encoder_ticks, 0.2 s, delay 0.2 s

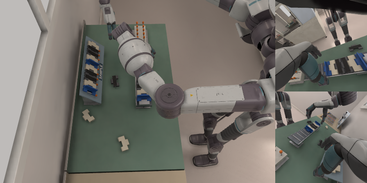R joints 103 48 -106 51 137 -85 -101, 764 -455 204, -1 0 -100, -13 99 0, 94, tips 21 0 153, 30 115 155, 6 115 155. L joints 94 3 -88 73 114 -92 -95, 589 -204 202, 9 2 -100, 96 27 9, 95, tips 22 0 153, 30 -116 155, 6 -116 154. Torso joints 548. Base. Camera 649 669 1282, -3 -53 -85, -100 3 1
3218,2595,838,2628,3611,1086,898,94,21,0,153,30,115,155,6,115,155,3115,2085,1046,2873,3343,1005,967,95,22,0,153,30,-116,155,6,-116,154,548,0,0,2048

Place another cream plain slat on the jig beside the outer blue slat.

3219,2595,838,2629,3610,1086,898,94,21,0,153,30,114,155,6,116,155,3132,2154,1074,2868,3364,1055,1084,95,22,-1,153,30,-115,155,6,-117,154,548,0,0,2048
